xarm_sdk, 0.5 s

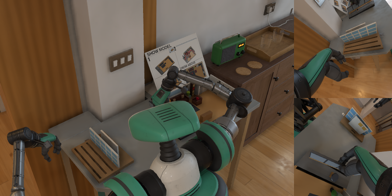R 467 -290 110, 7 -28 -96, 9 96 -27, 3, tips 15 36 125, 25 53 126, 7 55 125, -10 43 56, -22 42 51. L 522 280 143, -1 -1 -100, -48 88 0, 32, tips 15 -23 125, 24 -70 126, 7 -70 125, -10 -40 66, -21 -39 60. Base. Camera -401 517 1070, 63 -51 -59, -63 -77 -1
right.set_servo_cartesian([466.5, -289.6, 110.0, -164.1, 5.2, 176.4])
right.set_gripper_position(26)
right.move_thumb(14.7, 35.9, 124.6)
right.move_index(25.0, 52.5, 125.9)
right.move_middle(6.8, 55.1, 125.4)
right.move_ring(-10.1, 42.9, 55.6)
right.move_little(-22.0, 42.2, 50.8)
left.set_servo_cartesian([522.3, 279.7, 143.1, -179.9, -0.6, -151.5])
left.set_gripper_position(284)
left.move_thumb(15.0, -23.1, 124.5)
left.move_index(23.6, -70.2, 125.7)
left.move_middle(6.5, -70.2, 125.4)
left.move_ring(-10.2, -40.0, 65.8)
left.move_little(-21.4, -39.0, 59.7)
base.move(0.0, 0.0, 0.0)

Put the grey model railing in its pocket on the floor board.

right.set_servo_cartesian([465.0, -298.7, 106.9, -163.4, 5.5, 175.9])
right.set_gripper_position(0)
right.move_thumb(18.1, 51.8, 119.5)
right.move_index(21.8, 42.6, 122.0)
right.move_middle(6.0, 48.1, 121.7)
right.move_ring(-10.2, 43.1, 55.2)
right.move_little(-21.6, 42.2, 51.0)
left.set_servo_cartesian([522.3, 279.9, 143.1, -180.0, -0.6, -151.5])
left.move_thumb(15.2, -23.0, 124.5)
left.move_middle(6.5, -69.9, 125.4)
left.move_ring(-10.3, -40.4, 65.5)
left.move_little(-21.2, -39.0, 59.7)
